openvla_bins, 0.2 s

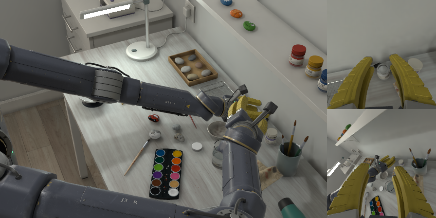R 245 12 1303, 28 -33 90, 65 76 8, 63. L 349 11 1639, 90 9 44, 28 64 -72, 43. Camera 1168, -1 -75 -67

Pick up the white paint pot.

128 128 128 128 128 128 143 132 128 130 128 128 128 97
